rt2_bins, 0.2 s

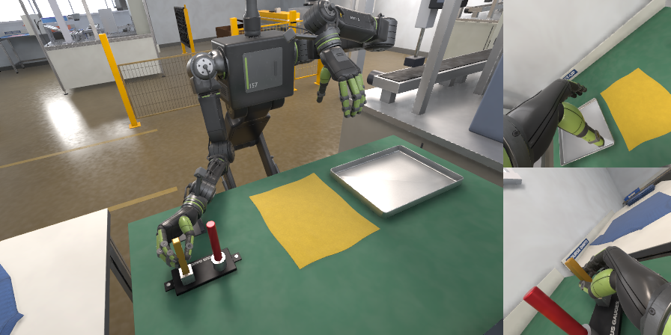R 599 -476 92, 98 -4 -17, 0 -98 19, 9, tips 15 34 124, 21 59 125, 4 57 125, -13 54 122, -28 54 109. L 496 3 300, 0 0 -100, -100 0 0, 96, tips 15 12 123, 21 -106 124, 4 -106 125, -13 -107 122, -28 -104 102. Base. Camera 1005 -454 571, -76 31 -57, 42 90 -7

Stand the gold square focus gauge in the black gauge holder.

0 128 128 125 128 128 128 255 128 128 128 128 128 128 128 128 128 128 128 128 128 128 128 128 128 128 128 128 128 0 128 128 128 128 128 128 128 128 128 128 128 128 128 128 128 128 128 128
